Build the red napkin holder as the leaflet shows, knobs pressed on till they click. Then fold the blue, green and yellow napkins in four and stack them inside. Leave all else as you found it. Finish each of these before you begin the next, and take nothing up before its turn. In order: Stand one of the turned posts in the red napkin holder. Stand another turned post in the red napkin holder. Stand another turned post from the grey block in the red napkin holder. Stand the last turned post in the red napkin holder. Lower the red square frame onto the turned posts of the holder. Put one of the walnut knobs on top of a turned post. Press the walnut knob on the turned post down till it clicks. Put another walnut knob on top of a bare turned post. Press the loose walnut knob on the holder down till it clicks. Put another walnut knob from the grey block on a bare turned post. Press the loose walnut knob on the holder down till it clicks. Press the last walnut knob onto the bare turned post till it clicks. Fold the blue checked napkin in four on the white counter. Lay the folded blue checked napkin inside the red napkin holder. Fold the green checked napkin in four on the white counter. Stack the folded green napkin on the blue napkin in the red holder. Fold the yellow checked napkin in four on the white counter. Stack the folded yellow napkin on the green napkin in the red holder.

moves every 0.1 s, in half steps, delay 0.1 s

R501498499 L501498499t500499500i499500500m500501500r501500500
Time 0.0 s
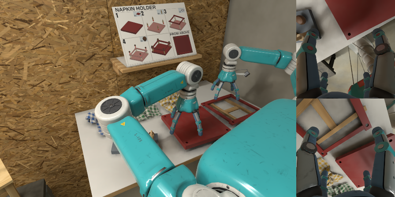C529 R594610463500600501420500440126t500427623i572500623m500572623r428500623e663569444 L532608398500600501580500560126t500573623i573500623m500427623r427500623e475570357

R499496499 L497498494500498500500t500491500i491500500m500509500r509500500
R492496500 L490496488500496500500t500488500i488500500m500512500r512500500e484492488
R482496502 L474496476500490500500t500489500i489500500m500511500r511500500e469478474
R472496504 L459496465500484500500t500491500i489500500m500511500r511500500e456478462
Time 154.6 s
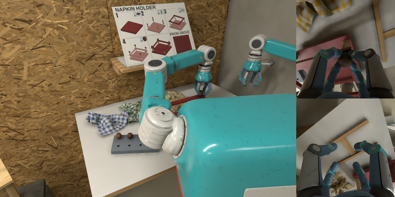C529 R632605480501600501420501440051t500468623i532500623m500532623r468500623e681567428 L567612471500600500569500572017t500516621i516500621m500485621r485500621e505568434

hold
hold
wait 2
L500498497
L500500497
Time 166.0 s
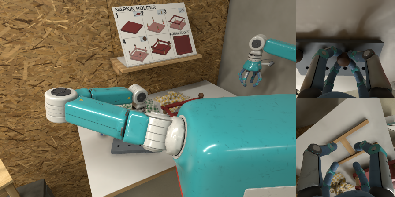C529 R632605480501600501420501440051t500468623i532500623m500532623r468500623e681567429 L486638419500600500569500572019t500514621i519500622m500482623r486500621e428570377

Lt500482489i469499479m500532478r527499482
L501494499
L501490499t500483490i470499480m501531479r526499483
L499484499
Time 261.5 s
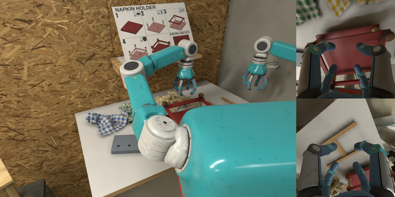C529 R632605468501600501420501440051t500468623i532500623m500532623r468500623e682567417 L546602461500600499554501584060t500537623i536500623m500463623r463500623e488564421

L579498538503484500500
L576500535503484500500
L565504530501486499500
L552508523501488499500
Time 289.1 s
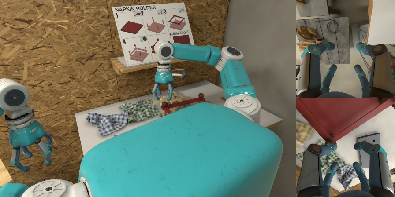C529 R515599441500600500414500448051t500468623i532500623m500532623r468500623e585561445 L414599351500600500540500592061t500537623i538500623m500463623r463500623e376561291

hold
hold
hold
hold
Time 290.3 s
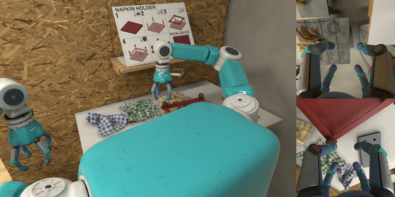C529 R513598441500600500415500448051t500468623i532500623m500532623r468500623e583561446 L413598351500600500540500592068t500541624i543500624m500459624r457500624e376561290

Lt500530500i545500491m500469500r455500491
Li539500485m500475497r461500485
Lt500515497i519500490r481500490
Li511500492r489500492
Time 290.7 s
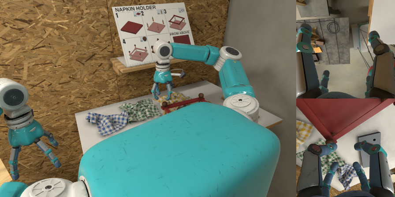C529 R513598441500600500415500448051t500468623i532500623m500532623r468500623e583561446 L413598350500600500540500592126t500570624i589500614m500429624r411500614e376561290

Li507500495r493500495
Lt500499500m500501500
L503498506500498500500t500488500m500510500
L508500515500494500500m500512500r499500499
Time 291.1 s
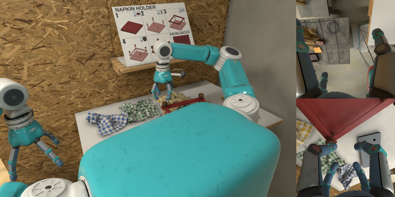C529 R513598441500600500415500448051t500468623i532500623m500532623r468500623e583561446 L413598350500600500539500592126t500571624i596500609m500428623r404500609e376561290

L513504533500488500500t500490499m500511499
L518508549500484500500t500493499m500510499
L523510567500478500500t500494500m500511500
L529512581500474500500t500495500m500512500
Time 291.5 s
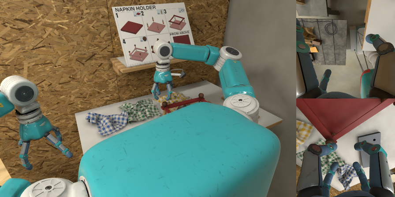C529 R513598441500600500415500448051t500468623i532500623m500532623r468500623e583561446 L416600359500600500530500595102t500558623i596500609m500443623r404500608e375562299

L530514588501472501500t500495500m500513500
L532514589501470501500t500494500m500512500
L530514588500470500500t500493500m500512500
L530514588500470500500t500492500m500512500
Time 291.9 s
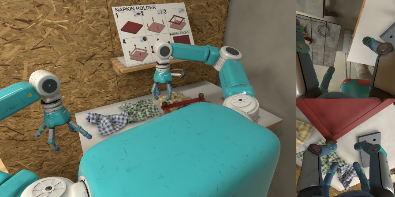C529 R513598441500600500415500448051t500468623i532500623m500532623r468500623e583561446 L423603379500600500509500600081t500551623i596500609m500456623r404500608e378565321

L529520587501472501500t500492500m500512500
L525524585501474501500t500492500m500510500
L520530584501476501500t500489500m500505500
L519536583501478501500t500488500m500504500
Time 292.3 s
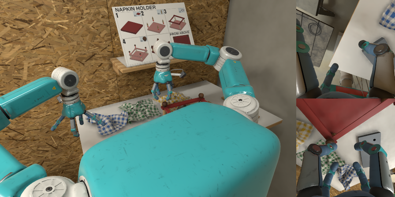C529 R513598441500600500415500448051t500468623i532500623m500532623r468500623e583561446 L428608398500600499488501599059t500542623i596500609m500469623r404500608e385568338

L517540581501480501500t500488500m500502500
L516540583503480500500t500493498i499500501m500512496r501500501
L516540583501480499500t500501500i500500499m500501500r500500501
L515542581500478500500t500499500i500500499
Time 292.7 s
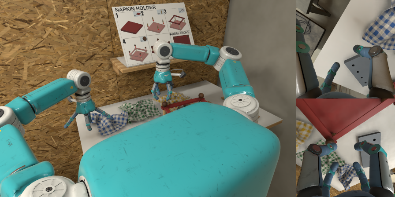C529 R513598441500600500415500448051t500468623i532500623m500532623r468500623e583561446 L432619419500600499470501595040t500530622i596500609m500476621r404500609e398573355

L513538574501480501500i501500499m500495502
L511532562501484501500
L507522545501488501500i500500501r499500499
L507512528i499500501
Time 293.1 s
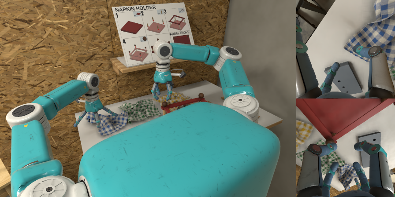C529 R513598441500600500415500448051t500468623i532500623m500532623r468500623e583561446 L434626432500600499459501591044t500529623i597500608m500472623r405500610e408576363

L503504514503496500500r498500498
L502500504
Li502500498
hold
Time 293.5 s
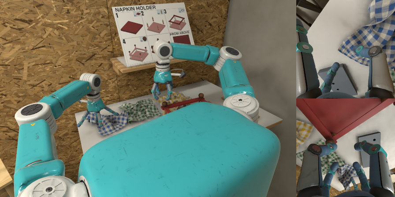C529 R513598441500600500415500448051t500468623i532500623m500532623r468500623e583561446 L435627435500600500457500590044t500529623i594500611m500472623r405500610e412577366

Lt500498500i503500498m500502500
L501502499t500496499m500507498r499500499
L504510498t500499500m500501500r498500498
L510524498t500493498i500500499m500510497r499500499
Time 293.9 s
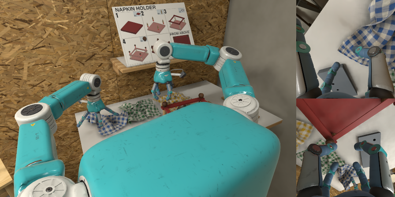C529 R513598441500600500415500448051t500468623i532500623m500532623r468500623e583561446 L435628435500600500457500590038t500527623i596500609m500475623r406500610e412578366

L514538499t500500501i501500499m500498501r497500497
L514544499
L511544500
L507538498t500501500
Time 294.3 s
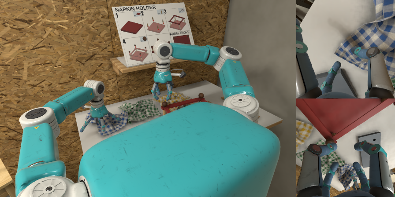C529 R513598441500600500415500448051t500468623i532500623m500532623r468500623e583561446 L437637435500600500457500590037t500526623i597500608m500475623r406500610e413582367

L504532498m500499500
L501520499
L501512499
L501506499
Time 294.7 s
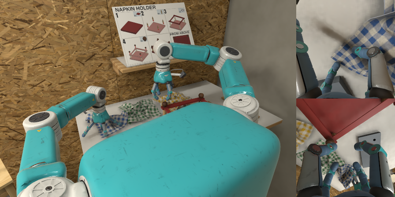C529 R513598441500600500415500448051t500468623i532500623m500532623r468500623e583561446 L438643435500600500457500590039t500526623i597500608m500474623r406500610e414586367

hold
hold
hold
hold
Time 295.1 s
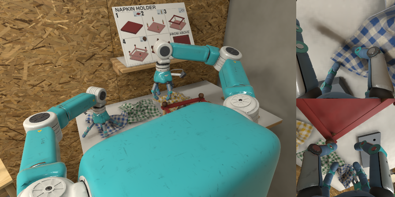C529 R513598441500600500415500448051t500468623i532500623m500532623r468500623e583561446 L438644435500600500457500590038t500526623i597500608m500474623r406500610e414586367

L500502497
hold
Lt500501501
hold
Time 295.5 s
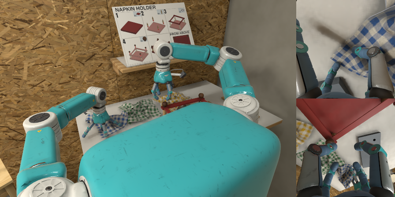C529 R513598441500600500415500448051t500468623i532500623m500532623r468500623e583561446 L438644435500600501457499590038t500526623i597500608m500474623r406500610e414586367

L501504499
hold
hold
Lm500499501
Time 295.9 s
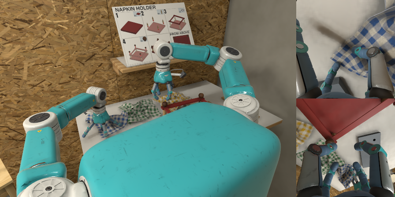C529 R513598441500600500415500448051t500468623i532500623m500532623r468500623e583561446 L438644435500600501457499590038t500525623i597500608m500474623r406500610e414586367

L500502497t500502501
hold
hold
Lt500495500m500505500r498500498
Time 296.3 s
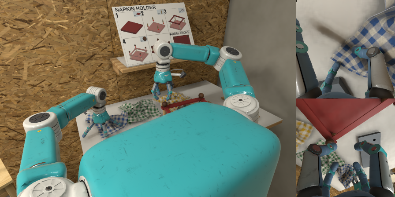C529 R513598441500600500415500448051t500468623i532500623m500532623r468500623e583561446 L438644435500600501457499590038t500526623i597500608m500474623r406500610e414586367

hold
L501504499t500495500m500505500
Lt500495500m500505500
Lt500496500m500504500
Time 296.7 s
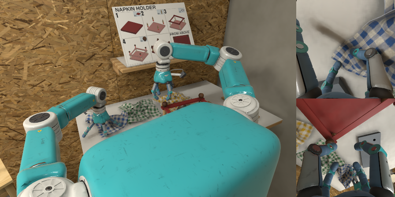C529 R513598441500600500415500448051t500468623i532500623m500532623r468500623e583561446 L438644435500600501457499590027t500520623i597500608m500480623r406500611e414586367

L500502497t500496500m500504500
Lt500496500m500504500
Lt500496501m500504501
L500504497t500496501m500504501
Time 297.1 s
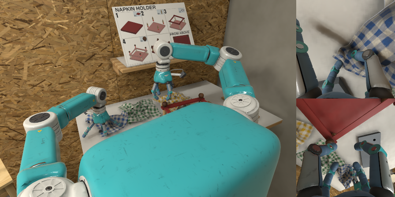C529 R513598441500600500415500448051t500468623i532500623m500532623r468500623e583561446 L438644435500600501457499590016t500514623i597500608m500484623r406500611e414586367

Lt500496501m500504501
Lt500496500m500505500
L500504497t500495500m500505500
Lt500495500m500505500
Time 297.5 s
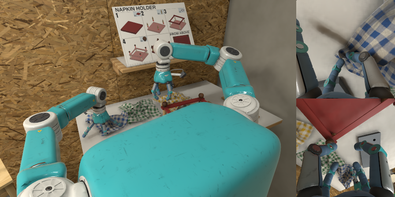C529 R513598441500600500415500448051t500468623i532500623m500532623r468500623e583561446 L438644435500600501457499590007t500509623i597500608m500489623r406500611e414586367

L500502497m500504500
Lt500496500m500505500
Lt500501500m500506500
Lt500498499i499500501m500503499
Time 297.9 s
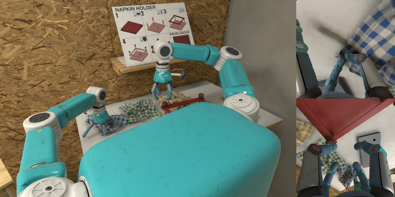C529 R513598441500600500415500448051t500468623i532500623m500532623r468500623e583561446 L438644435500600501457499590001t500507624i597500608m500492624r406500611e414586367

Lt500480487i497500503m500526481r499500499
L499504499t500467473i495500504m500539458r502500501
Lt500462462i495500504m500543441r504500503
Li495500504r505500504
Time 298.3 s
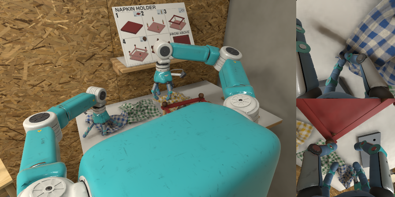C529 R513598441500600500415500448051t500468623i532500623m500532623r468500623e583561446 L438644435500600501457500590000t500506623i593500612m500493623r410500614e414586367

Li495500504r504500503
Li495500504
Li494500504r502500501
Li494500504
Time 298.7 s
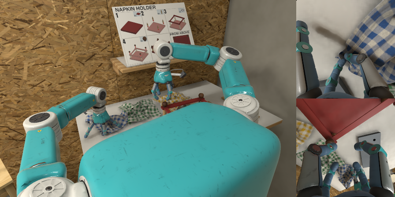C529 R513598441500600500415500448051t500468623i532500623m500532623r468500623e583561446 L438644435500600501457500590000t500506623i587500616m500493623r414500617e414586367

Li494500504r502500501
Li494500503r503500502
L500504497r504500502
Lr504500502
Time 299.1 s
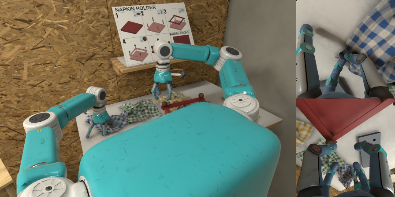C529 R513598441500600500415500448051t500468623i532500623m500532623r468500623e583561446 L438644435500600501457500590000t500506623i580500620m500493623r417500619e414586367

Li496500502
Li496500502r503500501
Lr503500501
Lr503500502
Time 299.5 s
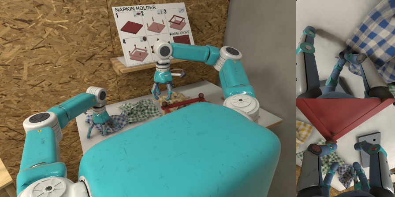C529 R513598441500600500415500448051t500468623i532500623m500532623r468500623e583561446 L438644435500600501457499590000t500506623i577500621m500493623r422500621e414586367

Lr503500501
hold
hold
Rr499500501
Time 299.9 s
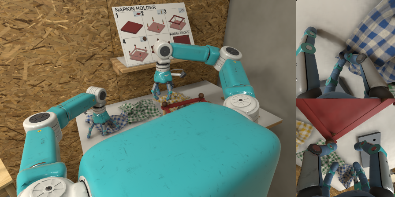C529 R513598441500600500415500448051t500468623i532500623m500532623r468500623e583561446 L438644435500600501457499590000t500506623i576500622m500493623r425500622e414586367

Rt500493502i509500502m500507502r489500503
Rt500479504i528500503m500520504r470500503
Rt500470502i551500494m500533502r447500492
Rt500468498i554500485m500534498r451500487
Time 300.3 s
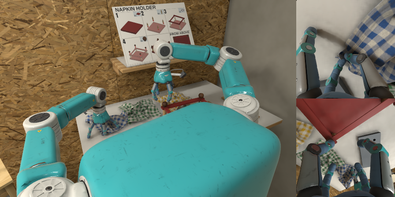C529 R513598441500600500415500448073t500456626i547500626m500543626r452500627e583561446 L438644435500600501457499590000t500506623i576500622m500493623r425500622e414586367

Rt500477496i539500483m500524496
Rm500513497r484500491
Ri510500493r491500494
Rr494500495
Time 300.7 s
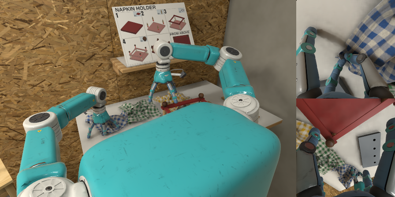C529 R513598441500600500415500448126t500429623i592500611m500572623r410500613e583561446 L438644435500600501457499590000t500506623i576500622m500493623r425500622e414586367

Rt500503500m500497500r495500496 L499502499
R496498499500496500500t500514500m500488500 L500500497
R493496499500492500500 L498498496
R484496499500486500500t500511500m500490500 L497492494
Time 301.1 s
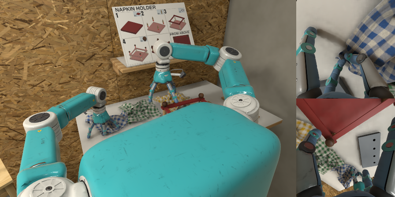C529 R512598441500600500416500445111t500439624i596500608m500563624r404500608e583561446 L438644435500600500457500590000t500506623i576500622m500493623r425500622e414586367

R476496500500478500500t500506499m500490499 L495484493
R469496498500472500500t500504500m500489500 L491478492
R463496499501468501500t500504500m500489500 L488478489
R459498497501464501500t500505500m500488500 L484482485
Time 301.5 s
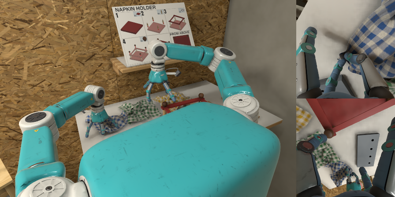C529 R506598441500600500429500430093t500445623i596500608m500552623r404500608e576562448 L436640434500600500457500590000t500506623i576500622m500493623r425500622e411584365

R457500499500464500500t500507500m500489500 L479488481
R457500499500466500500t500508500m500489500e462496500 L474492478
R457500499500466500500t500508500m500488500e463484496 L472492477
R456500498501464501500t500507500m500488500e460490496 L472492477
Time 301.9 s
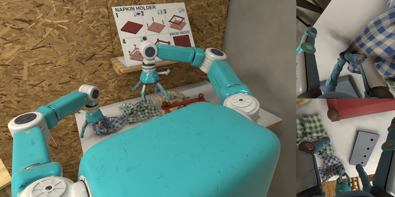C529 R497599441500600500447500415075t500452623i596500608m500541623r404500608e568563448 L431639430500600500457500590000t500506623i576500622m500493623r425500622e407584363

R456500498501464501500t500507500m500488500e457496496 L472492477
R456500500499466501500t500511500m500494500 L472492477
R457500499499466501500t500512500m500494500 L472492477
R459504497500464500500t500512500m500496500 L472494477
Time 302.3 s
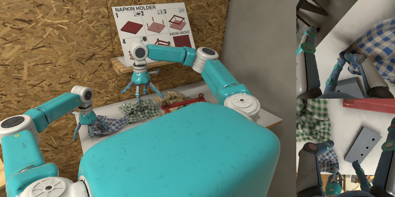C529 R488599441500600500472500404054t500463623i596500608m500530623r404500608e559561447 L425638425500600500457500590000t500506623i576500622m500493623r425500622e400583358

R460506499501464501500t500502499m500494498 L472494477
R463512499501464501500t500509497i498500502m500483494r502500502 L472494477
R465518497500466500500t500502499i499500500m500497499r501500500 L472494477
R467524497500466500500t500512497i498500501m500487495r502500501 L472496477
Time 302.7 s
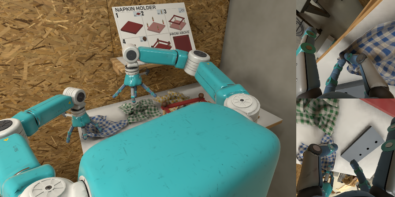C529 R478602441500600500502500400032t500473621i596500609m500518620r405500609e549564445 L418637420500600500457500590000t500506623i576500622m500493623r425500622e394582351

R469528496501464501500t500498502i500500499m500508503r499500499 L472498477
R470530497501464501500t500500502i503500497r497500497 L472498477
R470528497500466500500i503500497r497500497 L475496477
R473526497500470500500i505500495r497500497 L475496480
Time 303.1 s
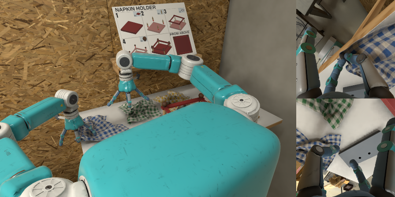C529 R472609441500600500525500403036t500474623i593500612m500523622r407500611e544567445 L413637416500600500457500590000t500506623i576500622m500493623r425500622e391582347

R477520495499474501500i503500497r498500498 L479498481
R484514496500480503500r498500498 L485498486
R491508498501488501500 L491498492
R496502499r498500498
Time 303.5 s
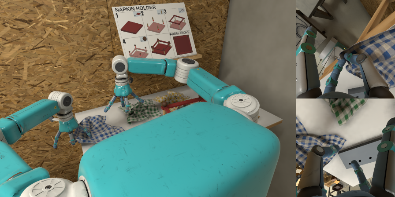C529 R467613441500600500543500410038t500474623i592500612m500526623r408500612e539571443 L408637413500600500457500590000t500506623i576500622m500493623r425500622e387582343

Ri505500495r498500498
R501496499500500500500r498500498 L501496499
hold
R501498499i503500497
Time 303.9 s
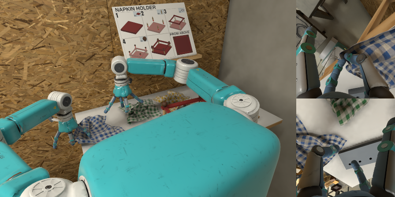C529 R467614441500600500543500410038t500474623i593500611m500526623r410500613e539571443 L408637413500600500457500590000t500506623i576500622m500493623r425500622e387582343

R499506499i503500497
R494516497500498500500
R490532496500496500500e491510498
R483548495500494500500
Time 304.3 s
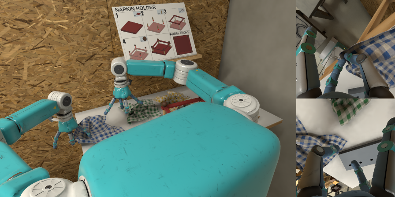C529 R466618440500600500544500410038t500474623i593500612m500526623r410500614e538572443 L408637413500600500457500590000t500506623i576500622m500493623r425500622e387582343

R480558495500494500500
R480562495500492500500
R480560495501492501500
R481558494501494501500
